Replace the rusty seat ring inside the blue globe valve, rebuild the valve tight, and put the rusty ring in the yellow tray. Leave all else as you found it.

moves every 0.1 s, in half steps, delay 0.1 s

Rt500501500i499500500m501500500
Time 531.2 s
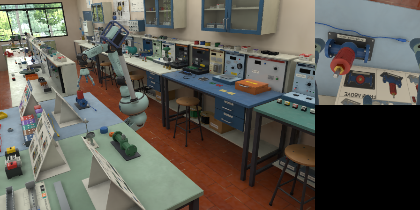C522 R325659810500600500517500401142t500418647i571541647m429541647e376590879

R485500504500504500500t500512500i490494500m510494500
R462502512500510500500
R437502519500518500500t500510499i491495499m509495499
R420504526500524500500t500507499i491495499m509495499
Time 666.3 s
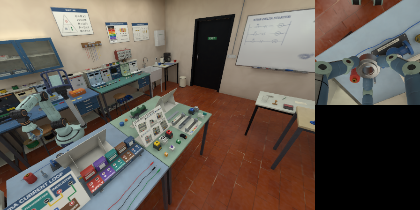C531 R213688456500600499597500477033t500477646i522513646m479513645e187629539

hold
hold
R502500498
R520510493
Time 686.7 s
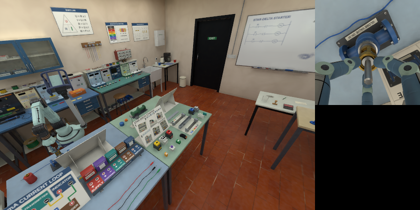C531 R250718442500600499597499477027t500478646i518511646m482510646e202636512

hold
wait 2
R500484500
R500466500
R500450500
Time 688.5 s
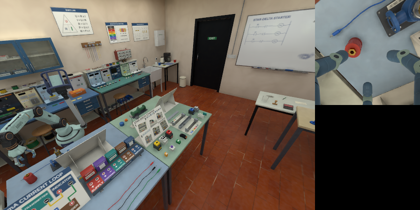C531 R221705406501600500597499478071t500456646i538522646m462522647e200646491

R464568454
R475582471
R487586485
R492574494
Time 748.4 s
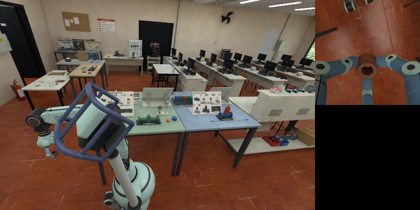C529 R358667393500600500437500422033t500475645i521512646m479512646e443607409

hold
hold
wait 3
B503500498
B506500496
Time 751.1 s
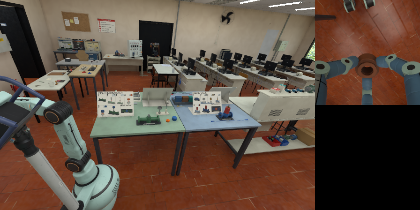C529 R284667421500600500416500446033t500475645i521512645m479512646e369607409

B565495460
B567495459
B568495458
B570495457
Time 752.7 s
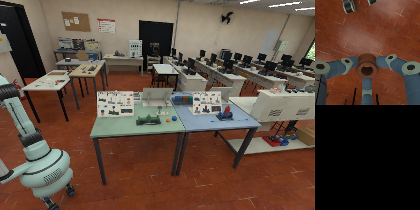C529 R189667515500600500400500497033t500475645i521512645m479512646e256607461

Rt499524488m531480477 B575494453
Rt499524488 B575494454
Rt499524488 B574494454
Rt499524488i474485484m531480478 B573494455
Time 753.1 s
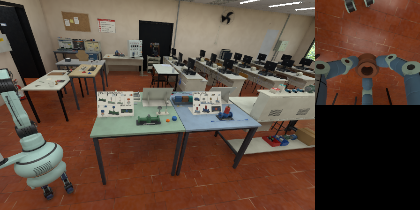C529 R173667547500600500401500511033t500475645i521512646m479512646e233607484

Rt499524488 B572494455
Rt499524488 B571494456
Rt499524488 B569495457
Rt499524488 B568495458
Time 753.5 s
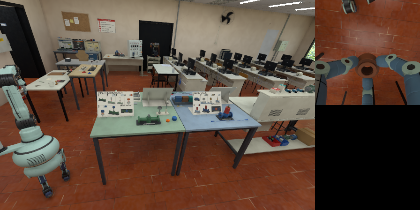C529 R163667579500600500403500525033t500475645i521512646m479512646e213607509

Rt499524488 B566495460
Rt499524488 B564495461
Rt499524488 B562495461
Rt499524488m530479478 B560495463
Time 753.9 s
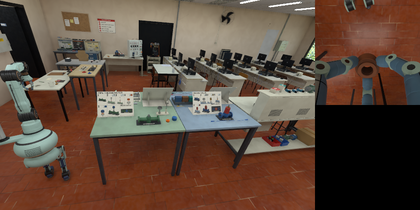C529 R157667610500600500407500537033t500475645i521512646m479512646e198607534

Rt499524488 B558496464
Rt499524488 B556496466
Rt499524488 B553496467
Rt499524488 B552497468
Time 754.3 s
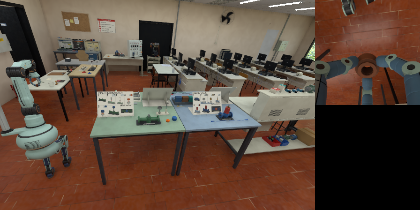C529 R156667641500600500412500548033t500475645i521512645m479512646e186607563

Rt499524488 B549497469
Rt499524488 B546497472
Rt499524488 B543497473
Rt499524488 B541497475
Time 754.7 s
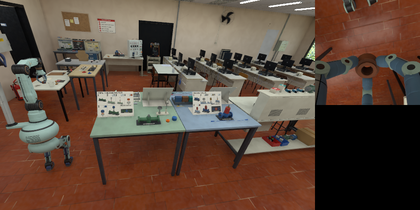C529 R157667661500600500416500555033t500475645i521512645m479512646e182607578

Rt499524488 B537498477
Rt499524488i474486484 B535498479
Rt499524488 B531498481
Rt499524488 B528499482
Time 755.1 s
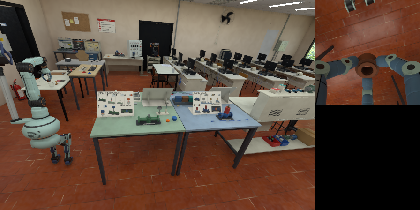C529 R159667679500600500420500561033t500475645i521512645m479512646e178607595

Rt499524489m530480479 B525499484
Rt499524489 B522499487
Rt499524488m530479478 B519499489
Rt499524488m531479477 B515499491
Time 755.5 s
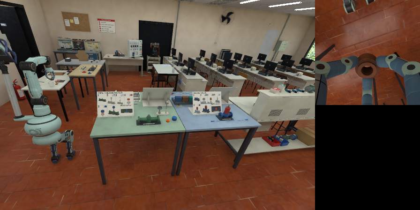C529 R161667691500600500423500564033t500475645i521512645m479512646e176607606

Rt499524488m531479478 B512499492
Rt499524488m530480478 B508500495
Rt499524488 B505500497
Rt499524488
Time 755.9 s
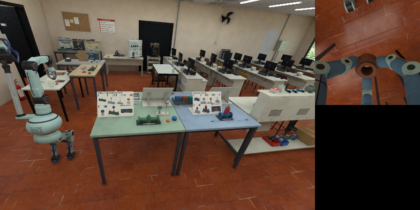C529 R163667697500600500425500566033t500475645i521512645m479512646e175607611

Rt499524488m531480478
Rt499524488
Rt499524488
Rt499524488
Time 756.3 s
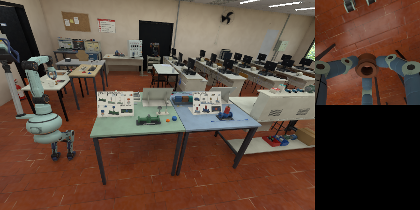C529 R163667697500600500425500566033t500475645i521512645m479512646e175607612

Rt499524488
Rt499524488
Rt499524488
Rt499524488
Rt499525488
Rt499525488
Rt499524488m530480478 B502500499
Rt499524488 B505500497
Rt499525488 B509500494
Rt499525488i475485485 B513500492
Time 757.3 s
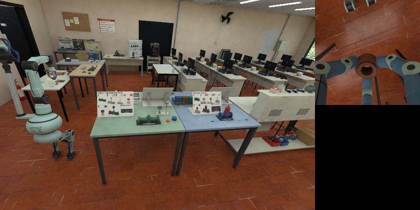C529 R163667698500600500425500567033t500475645i521512645m479512646e175607613

Rt499525488 B517500490
Rt499525488m531479478 B520500487
Rt499525488 B523500485
Rt499525488 B527500483
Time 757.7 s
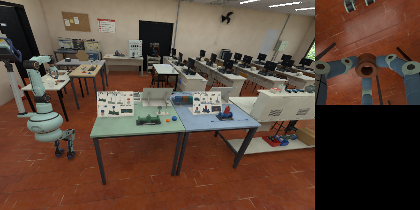C529 R165667705500600500427500569033t500475645i521512645m479512646e174607619

Rt499525488 B530500482
Rt499525488 B533500479
Rt499525488i475486485 B537499477
Rt499525488 B540499475
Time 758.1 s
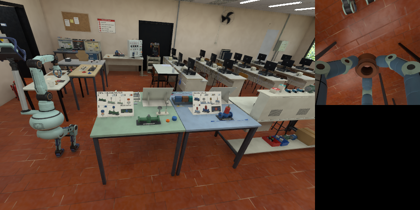C529 R168667718500600500431500573033t500475645i521512645m479512646e173607632

Rt499525488 B542499474
Rt499525488 B545499471
Rt499525488 B548499470
Rt499525488 B551499468
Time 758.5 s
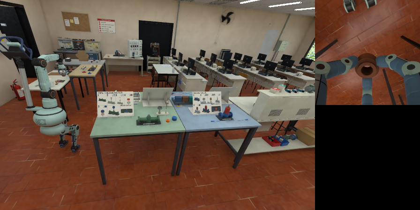C529 R175667739500600500438500579033t500475645i521512645m479512646e172607656

Rt499525488 B554499466
Rt499525488 B557499465
Rt499525488 B560499463
Rt499525488 B561499462
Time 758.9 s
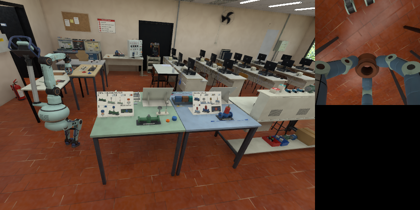C529 R184667759500600500446500584033t500475645i521512645m479512646e173607674

Rt499525488 B563498460
Rt499525488 B565498459
Rt499525488m530479478 B567498458
Rt499525488 B568498457
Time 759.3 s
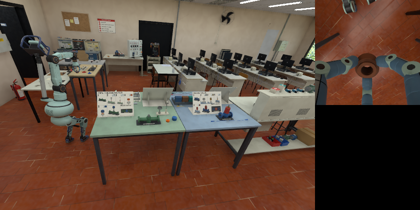C529 R199667785500600500456500590033t500475645i521512645m479512646e178607701

Rt499525488 B570498456
Rt499525488 B571498455
Rt499525488 B573498455
Rt499525488 B574497454
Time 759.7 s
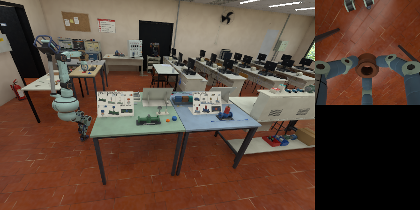C529 R219667810500600500469500595033t500475645i521512645m479511646e187607730

Rt499525488 B575497453
Rt499525488 B575497452
Rt499525488 B575498453
Rt499525488 B576498452
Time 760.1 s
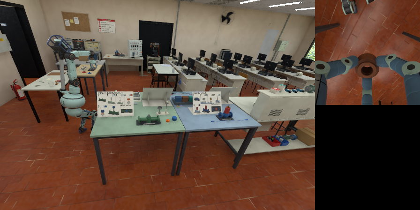C529 R244667835500600500483500598033t500475645i521512645m479511646e200607760

Rt499525488 B576498452
Rt499525488 B576497453
Rt499525488 B577497452
Rt499525488 B576497452
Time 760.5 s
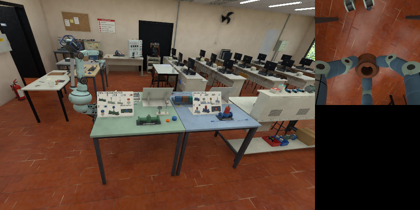C529 R272667855500600500497500600033t500475645i521512645m479511646e218607788

Rt499525488 B576498452
Rt499525488 B574498454
Rt499525488 B574498454
Rt499525488 B572497455
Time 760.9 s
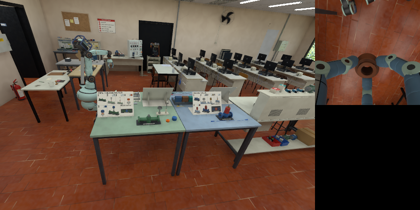C529 R307667874500600500513500599033t500475645i521512645m479511646e246607818

Rt499525488 B571497455
Rt499525487 B570498456
Rt499525487 B569498457
Rt499525487 B567498458
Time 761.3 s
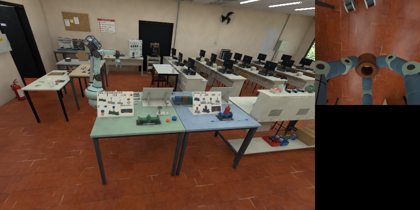C529 R334667883500600500525500597033t500475645i521512645m479511646e264607833

Rt499525488 B565498459
Rt499525487 B563499461
Rt499525487 B561499462
Rt499525487 B559499463
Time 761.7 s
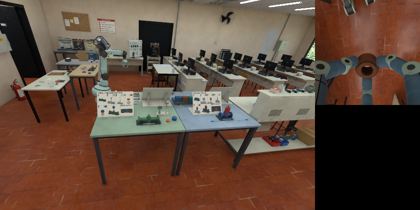C529 R364667890500600500537500593033t500475645i521512645m479511646e288607849

Rt499525488 B557498464
Rt499525488 B554499466
Rt499525488 B551499468
Rt499525487 B548499470
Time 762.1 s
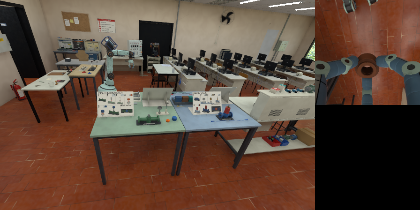C529 R390667892500600500547500588033t500475645i521512645m479511646e310607860

Rt499525487 B546499471
Rt499525488 B543499473
Rt499525488 B540500475
Rt498525488 B537500477
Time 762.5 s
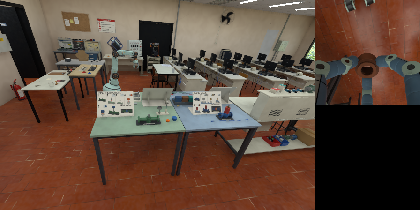C529 R412667892500600500554500584033t500475645i521512645m479511646e329607867

Rt498525488 B533500479
Rt498525488 B530500481
Rt498525488 B527500483
Rt498525488 B523500486
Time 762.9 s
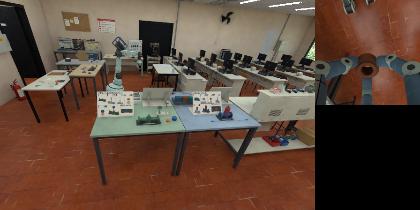C529 R428667891500600500560500580033t500475645i521512645m479511646e344607871

Rt498525488i475487486 B520500488
Rt498525488 B516500490
Rt498525488m530480479 B512500492
Rt498525488 B509500494
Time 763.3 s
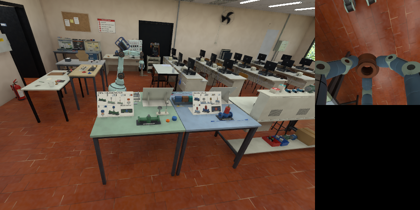C529 R437667890500600500563500578033t500475645i521512645m479511646e352607873

Rt498525488 B506500496
Rt498525488
Rt498525488 B502500499
Rt498525488 B505501499
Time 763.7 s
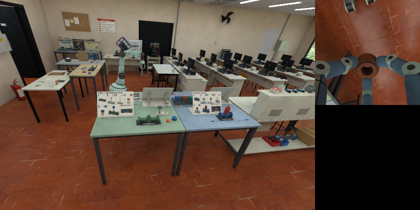C529 R440667889500600500564500577033t500475645i521512645m479512646e355607874

Rt498525488 B510502497
Rt498525488i476486486 B515503495
Rt498525488 B519503494
Rt498525488 B522504493
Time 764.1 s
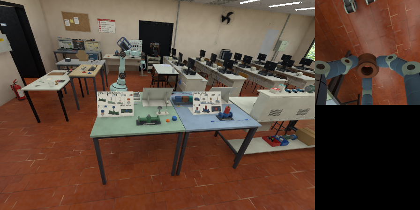C529 R443667890500600500564500576033t500475645i521512645m479512646e358607875

Rt498525487m530479478 B526505492
Rt498525487 B529506491
Rt498525488 B533506490
Rt498525488m530480479 B537507488
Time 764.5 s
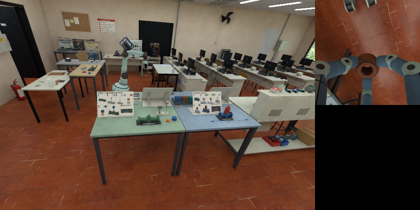C529 R454667892500600500566500575033t500475645i521512645m479511646e369607879

Rt498525488 B541508487
Rt498525488 B543508486
Rt498525487m530479478 B546508485
Rt498525487 B550509484
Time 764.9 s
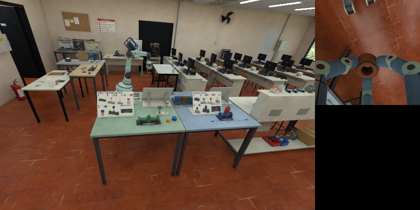C529 R471667894500600500569500572033t500475645i521512645m479512646e386607885

Rt498525488 B553510483
Rt498525488m530480479 B555510483
Rt498525488 B558510482
Rt498525488 B561511481
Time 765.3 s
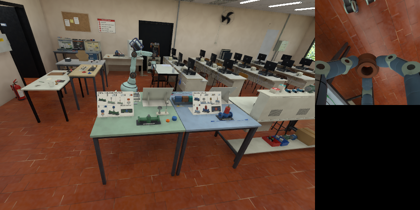C529 R494667897500600500573500569033t500475645i521512645m479512646e408607892

Rt498525488 B563511480
Rt498525488 B565512479
Rt498525488 B566512479
Rt498525488 B568512478
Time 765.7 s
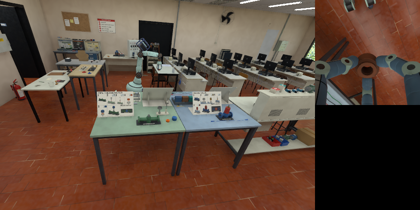C529 R521667898500600500577500564033t500475645i521512645m479512646e435607898

Rt498525488 B570512477
Rt498525488 B571512477
Rt498525488 B572513478
Rt498525488 B573513477
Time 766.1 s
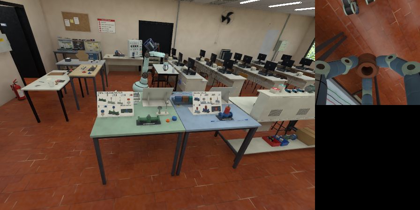C529 R552667897500600500581500559033t500475645i521512645m479512646e465607903

Rt498525488 B573513477
Rt498525488 B574513476
Rt498525488 B575513476
Rt498525488 B575513476
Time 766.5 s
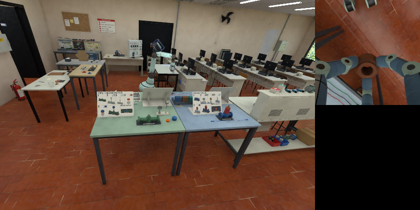C529 R583667894500600500585500553033t500475645i521512645m479512646e498607906

Rt498525487m530479478 B574513476
Rt498525487 B574513476
Rt498525488m530479479 B573513477
Rt498525488 B572513478
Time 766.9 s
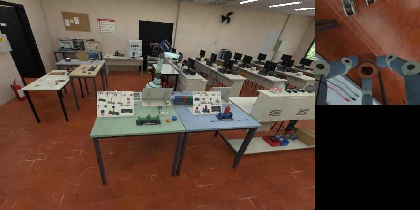C529 R615667888500600500588500547033t500475645i521512645m479511646e531607907

Rt498525488 B571513477
Rt498525488 B569512478
Rt498525488 B569512478
Rt498525488 B567512479
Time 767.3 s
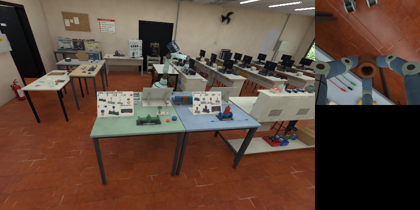C529 R649667880500600500592500540033t500475645i521512645m479511646e570607905

Rt498525488 B566512479
Rt498525488 B563511480
Rt498525487 B560511481
Rt498525487 B559511481
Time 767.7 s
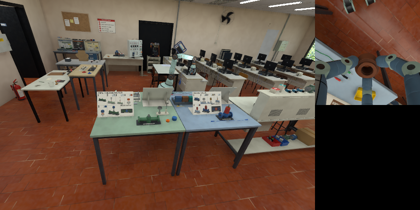C529 R673667873500600500594500535033t500475645i521512645m479511646e592607902

Rt498525488 B556510482
Rt498525488 B553509483
Rt498525488 B550509484
Rt498525487 B547509485
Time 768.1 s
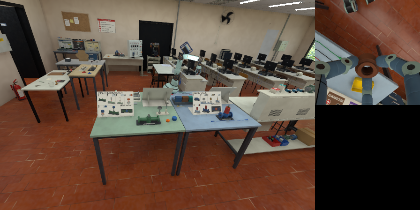C529 R696667864500600500596500529033t500475645i521512645m479511646e616607898

Rt498525487 B545508486
Rt498525487 B541508487
Rt498525488 B537507488
Rt498525488 B533506489
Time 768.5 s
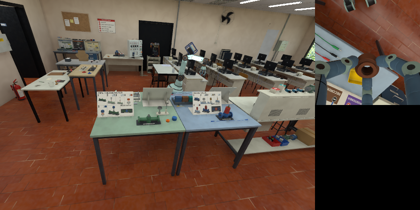C529 R714667856500600500597500525033t500475645i521512645m479511646e636607893

Rt498525487 B530506490
Rt498525487 B527505492
Rt498525487 B523504493
Rt498525487 B518503494
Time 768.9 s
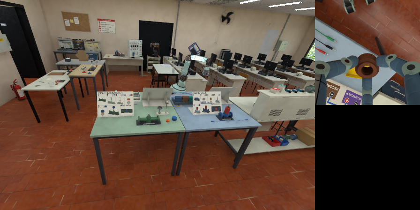C529 R726667850500600500597500522033t500475645i521512645m479511646e649607890

Rt498525487 B515503495
Rt498525487 B511503497
Rt498525488 B507502498
Rt498525487
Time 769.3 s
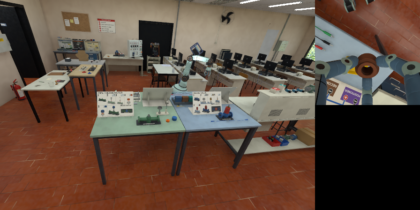C529 R732667847500600500598500521033t500475645i521512645m479512646e656607888

Rt498525487
Rt498525487
Rt498525487
Rt498525487
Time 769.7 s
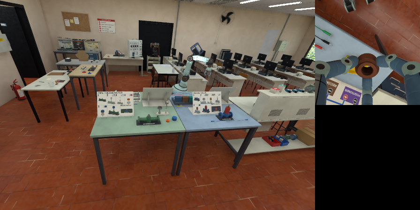C529 R732667847500600500598500521033t500475645i521512645m479512646e656607888

Rt498525487
Rt498525487
Rt498525487
Rt498525487
Rt498525487
R500500497t498525487
R507510482500502500500t498525487
R516524464500506500500t498525487i476487486
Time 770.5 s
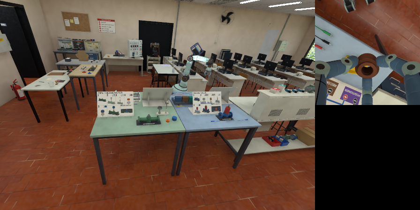C529 R733667847500600500598500521033t500475645i521512645m479512646e657607888

R525538442500508500500t498525487
R528548427500508500500t498525488
R531552420500510500500t498525488m529480480
R532550422497510500500t498525488
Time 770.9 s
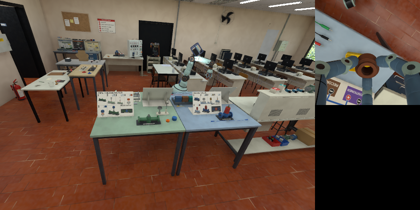C529 R737675835500600501599500516033t500475645i521512645m479512646e666609883

R532554425497510500500t498525488
R530560429499510498500t498525487m530480479
R528566433499510498500t498525487
R525572437497510500500t498525488
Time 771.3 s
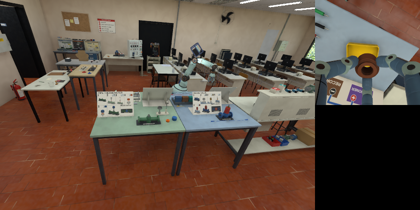C529 R744687819500600501600500508033t500475645i521512645m479512646e678613873

R521580450497510500500t498525488
R514586462500510500500t498525488
R508574477500510500500t498525488
R505556489t498525488
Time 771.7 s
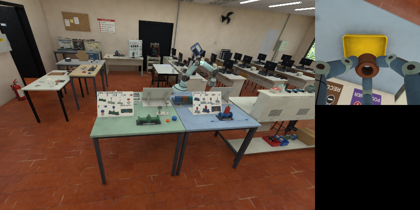C529 R749704808500600501600500501033t500475645i521512645m479512646e687619863

R502530499499504498500t498525488
R500510500t498525488
Rt498525488
Rt498525487
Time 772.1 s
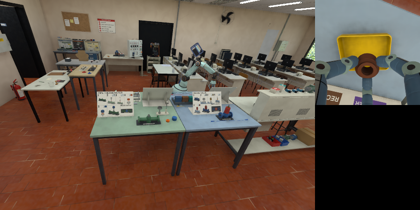C529 R750712806500600500600500497033t500475645i521512645m479512646e690621861

R500500500t498525487
R497518500498498501500t498525488
R493542498498496501500t498525488
R493560498500496500500t498525488
